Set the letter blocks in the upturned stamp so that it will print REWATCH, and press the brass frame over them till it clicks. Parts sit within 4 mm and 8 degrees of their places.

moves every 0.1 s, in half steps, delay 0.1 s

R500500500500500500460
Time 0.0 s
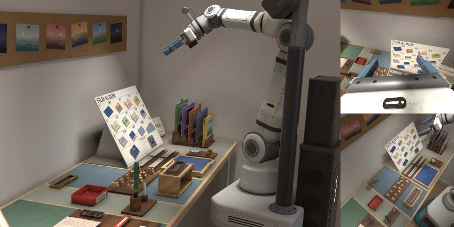C511 R495536726421561501499497600110e603515657

R497502493500498500460
R496504482500494500460
R488510462502488499460
R482518441504482499460
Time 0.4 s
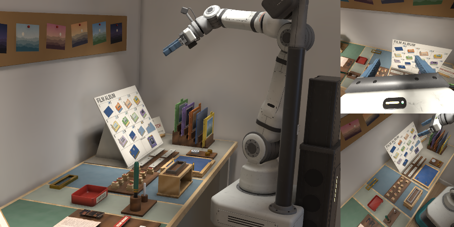C511 R494537722421561498495497600089e604516657

R474528414506474498460
R468536392507464497463
R464542381509458496500
R465548377511456496500
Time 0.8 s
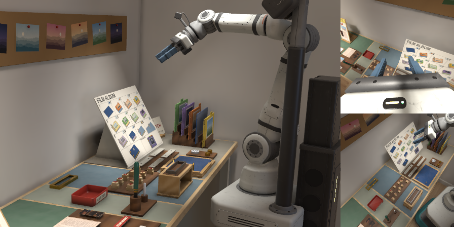C511 R488544701424563483472492596053e609516660

R466554376511454496500
R466558376511454496500
R466564380513454495500
R467570384513454495500
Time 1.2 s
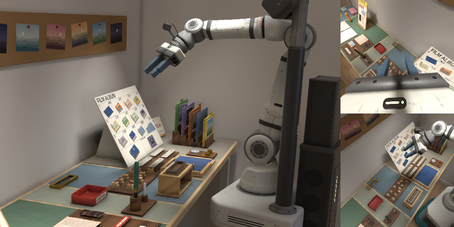C511 R481556676434568467443485581043e608515669

R469578390513456495500
R472586395512458493500
R477594404514460493500
R479604414514462491500
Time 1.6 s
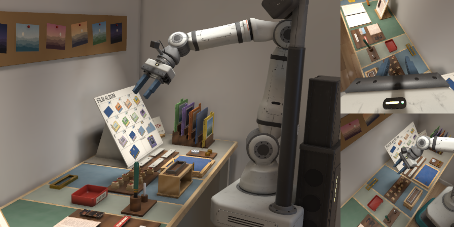C511 R475573654449574456421481559043e596513675

R482612423513466489500
R484618434512470487500
R489622447513474484500
R493626460510480481500
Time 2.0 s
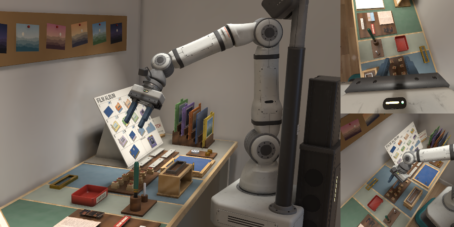C511 R472597640467583455409484538043e577513675

R496620472508484482500
R499606481506488483500
R501586491504492483500
R503570497503498484500
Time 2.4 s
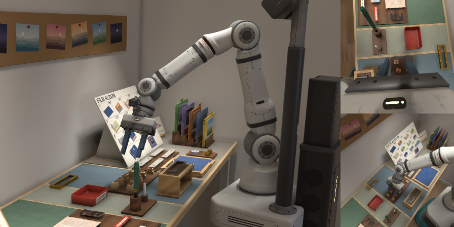C511 R472618636480588456405493530043e563515673

R504550499502500489500
R502530499502500493500
R502514499
R500506500
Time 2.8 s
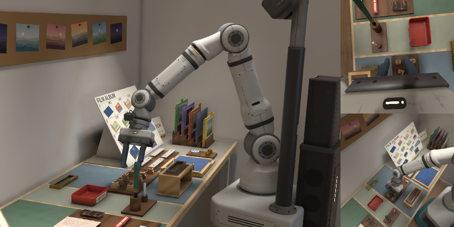C511 R472627636487590457404500529043e553518671

hold
hold
R501514502500500500483
R502528506
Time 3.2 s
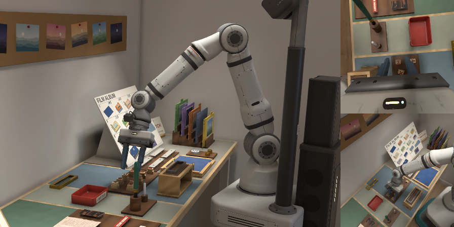C511 R472628636487590457404500529043e553518671

R501542508
R501544508500498500500
R500542506
R500536504
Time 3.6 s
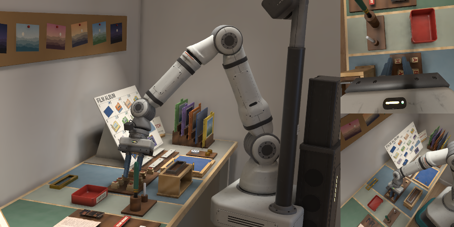C511 R472637637488590457404500528026e546521671

R501526502
R500516500
R500508500
hold
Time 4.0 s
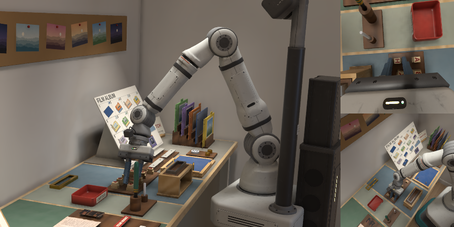C511 R472641637488590457404500528026e544522671

hold
R500498500500500500481
hold
hold
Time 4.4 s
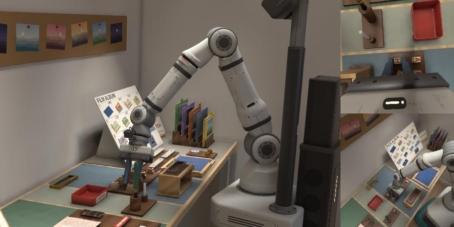C511 R472641637488590457404500528017e544522671

hold
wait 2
R500484500
R504464500
R520434503
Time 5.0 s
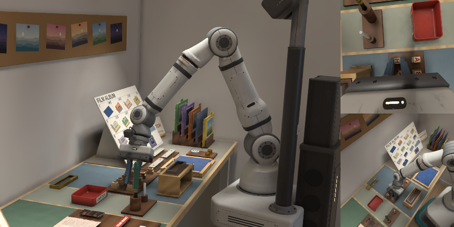C511 R472639637488590457404500528016e546521671

R542416504
R569414506
R589428509500502500500
R602446511
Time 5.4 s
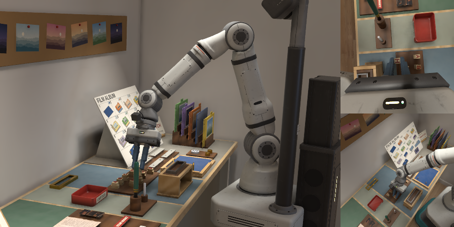C511 R480625638487590457404500528016e561516673

R605464512
R593488510
R573506507
R544518505
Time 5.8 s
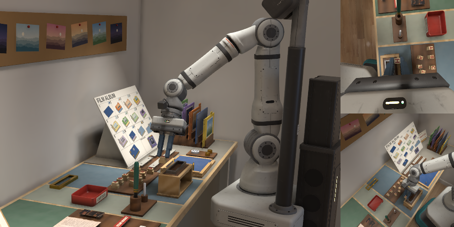C511 R503617641486589457404499529016e588512676

R520518503
R504514500
R502506499
hold
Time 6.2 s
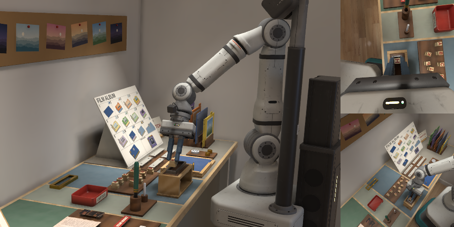C511 R507621641487590457404500529016e588512676

hold
hold
R498502501
R497504499
R499506498
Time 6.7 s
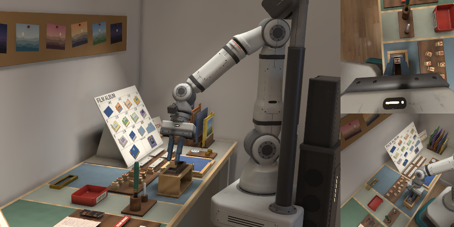C511 R507621641487590457404500529016e588512676

R499506498
R499508498
R499510498
R502510499
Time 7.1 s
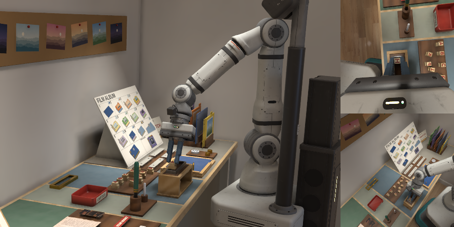C511 R506622641487590457404500529016e586512676

R500508500
R499508498
R499508496
R498508494
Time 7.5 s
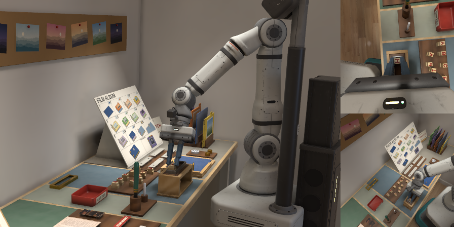C511 R506624641487590457404500529016e585512675

R498506494
R499504496
R499502496500500500510
hold
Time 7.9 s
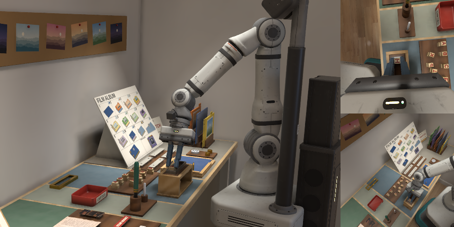C511 R506625640487590458404500529016e584512675

R499500496498500501500
hold
hold
hold
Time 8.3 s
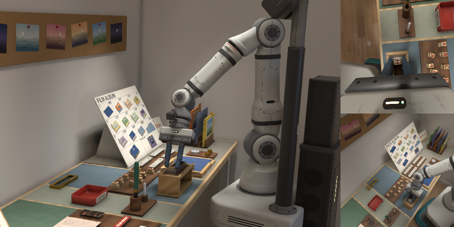C511 R506625640487590457404500529026e584512675

hold
R496486501
R488470507
R455460523
R422464542
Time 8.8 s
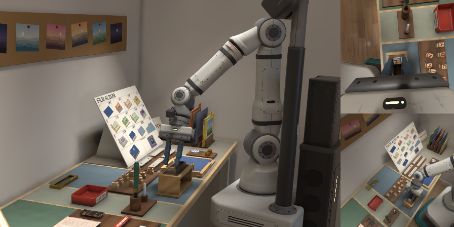C511 R504621641487589457404500529026e584512675

R395484556
R388504561
R386526560
R391542558
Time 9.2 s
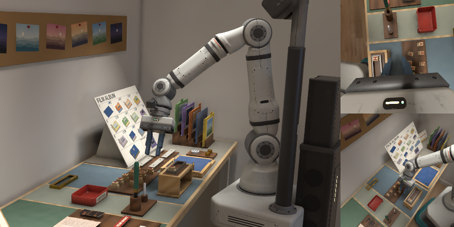C511 R486618650487589457404500529026e570514676

R411554548
R432560536
R460552519
R482538509
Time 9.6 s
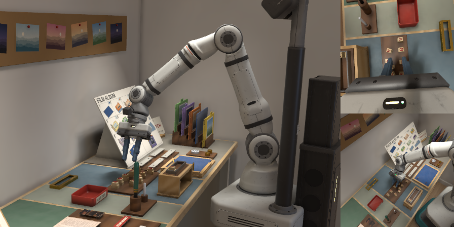C511 R466630661487589457404500529026e546521680

R497518503
hold
hold
hold
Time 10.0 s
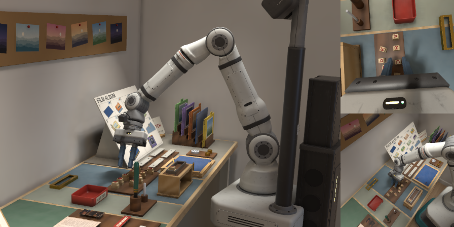C511 R465634662487589457404500529026e544522680

hold
R500512500
R500524500500502500500
R500532500
R500530500
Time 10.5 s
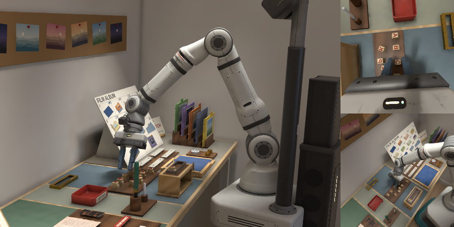C511 R465638662487589457405500530026e542523680

R500522500
R500514500
hold
R500502500
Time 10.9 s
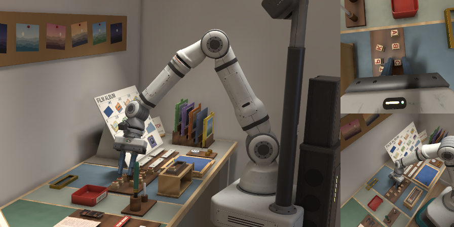C511 R465641662486589457405500530026e540524680

hold
R500500500500500500481
hold
hold
R500500500
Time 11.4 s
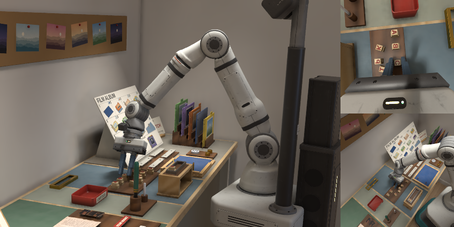C511 R465641662487589457405500530018e539524681

hold
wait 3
R500482500
R504464499501496502500
R516446496510478498500
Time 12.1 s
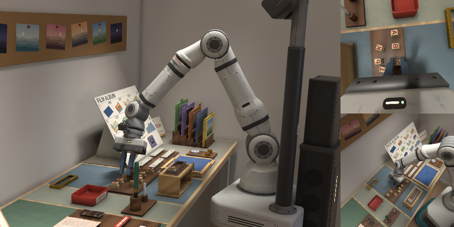C511 R465639662486589457405500530016e542523680

R529442491520456497500
R535450491529438498500
R538464492532430499500
R536472493531426503500
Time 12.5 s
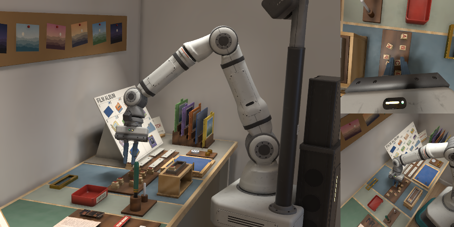C511 R471629660499595469400498497016e548520676

R533476492528424507500
R531480493525424510500
R531482493521424511500
R529484491515422511500
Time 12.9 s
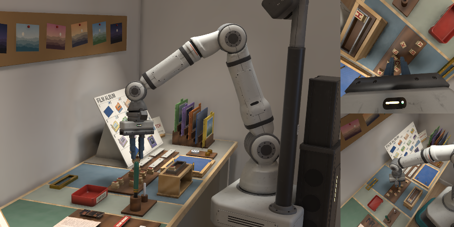C511 R477624659505599488413499451016e553518673

R530484489512420510500
R529486487507420508500
R530488484504420505500
R531488486500420500500
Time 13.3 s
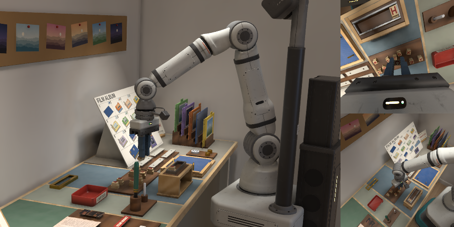C511 R483621657501600499453500412016e561516671

R533488486500420496500
R535490485500420489500
R537492484501420485500
R537492486504422482500
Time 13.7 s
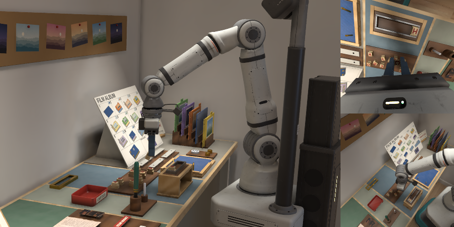C511 R491619653504600501516500401016e567514671

R538492488509424479500
R541494489515424477500
R541496489519424476500
R541496489522426479500
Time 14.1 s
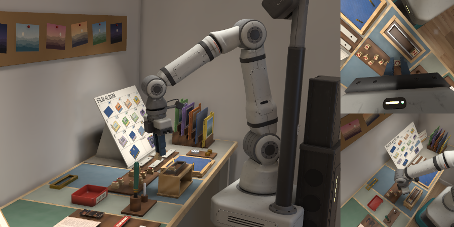C511 R499617651516598515566501424016e566515668

R539498490523432483500
R537504490522442485500
R531510493520454490500
R521514494513472495500
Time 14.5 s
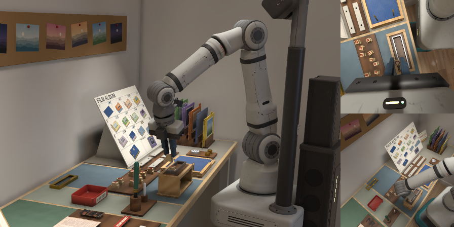C511 R506617649516592535591501458016e567515665

R513516495506486498500
R506512498
hold
hold
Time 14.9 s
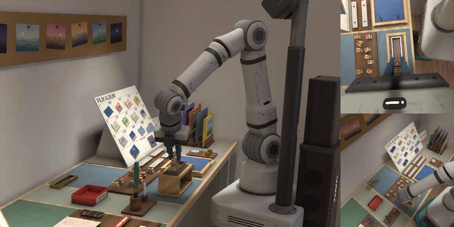C511 R509620648512590543596501471016e567515664

hold
R499502498
R499504496
R498506494
R498508494
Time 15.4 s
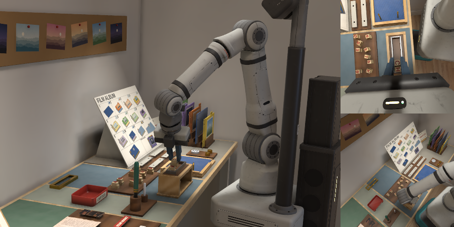C511 R509621648512590543596501471016e566515663

R499508496
R499508498
R500508500
R500510500
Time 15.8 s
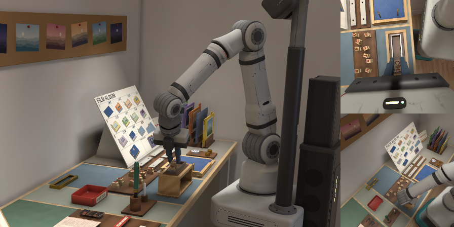C511 R508622647512590543596501471016e565515662

R500510500
R499510498
R499508496
R498508494
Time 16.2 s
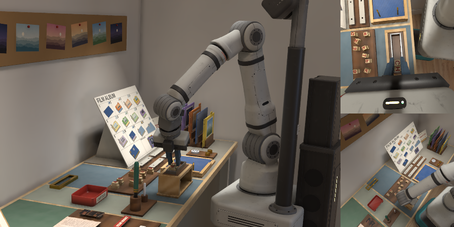C511 R508625647512590543596501471016e563516661

hold
R500502496500500500500
R500502496500500500510
hold
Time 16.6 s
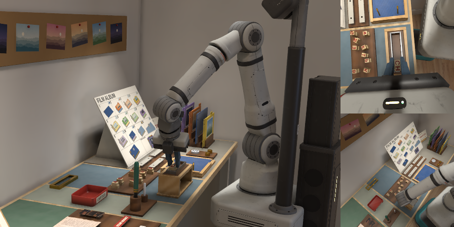C511 R508625646513589543596501471016e563516661

hold
hold
hold
hold
